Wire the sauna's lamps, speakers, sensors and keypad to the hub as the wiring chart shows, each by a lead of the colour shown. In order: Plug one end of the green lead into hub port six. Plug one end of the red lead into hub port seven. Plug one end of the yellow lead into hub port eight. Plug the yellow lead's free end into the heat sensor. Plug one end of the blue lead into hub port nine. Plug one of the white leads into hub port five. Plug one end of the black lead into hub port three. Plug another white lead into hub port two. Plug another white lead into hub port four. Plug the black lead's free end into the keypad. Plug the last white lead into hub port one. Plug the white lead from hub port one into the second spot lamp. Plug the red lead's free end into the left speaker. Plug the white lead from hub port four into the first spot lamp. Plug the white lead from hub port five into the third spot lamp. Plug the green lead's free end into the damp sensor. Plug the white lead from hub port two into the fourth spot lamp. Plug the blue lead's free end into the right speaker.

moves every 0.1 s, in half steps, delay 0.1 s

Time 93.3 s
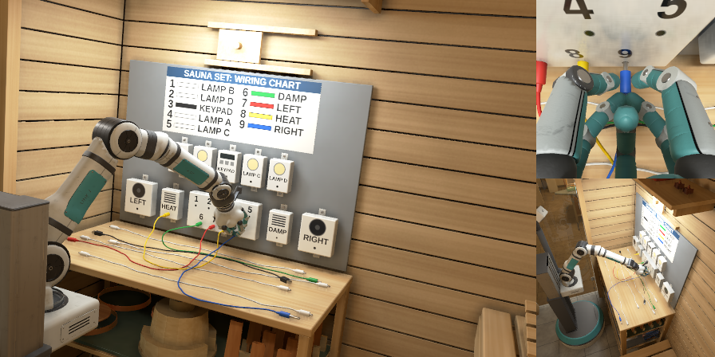C510 R485628704525575562532554422019t500476647i524492647m503507645r513483593l493500645e407544594

R508498519l513502492
R510500521
R509502523l514501492
R510500521l513502492
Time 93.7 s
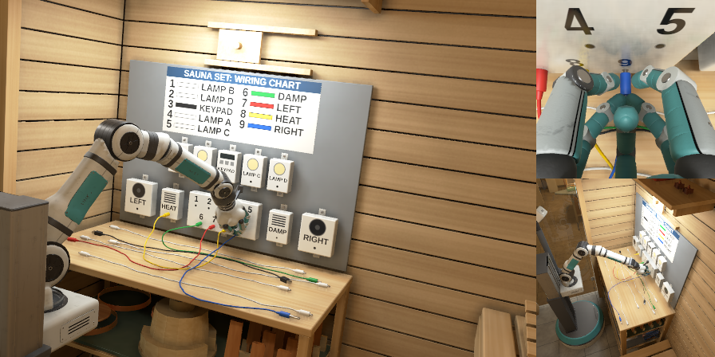C510 R486628706524575562532554422019t500476647i524492647m503508645r513483593l492500645e408545596

R509500516
R505502509
R503504500
R500506494
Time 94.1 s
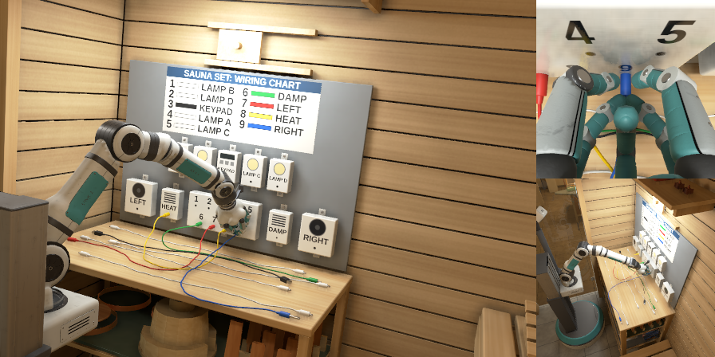C510 R486628706524575562532554422019t500476647i524492647m502508645r513483593l492500645e408545596

R498504491
R498502494m492491492
Rl510506493
Rm491493493
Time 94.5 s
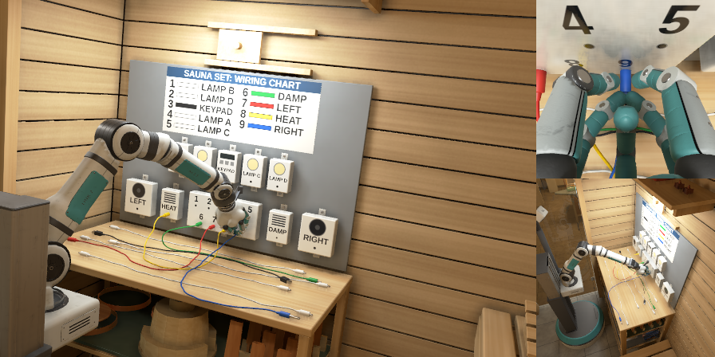C510 R486629706525574562532554422018t500476647i524492647m505505645r513483593l494497645e408545595

hold
hold
Rl510507492
hold
R500500494
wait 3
Rm504506501l493498501
hold
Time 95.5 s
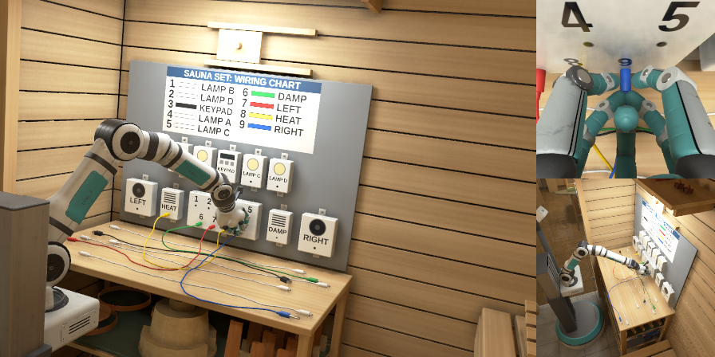C510 R486629706525574562532554423018t500476647i524492647m505504645r513483593l495497645e408544595

Rm505506501l493498501
Rm505506501l493498501
Rm503505501l494499501
Rm501503501l497500501
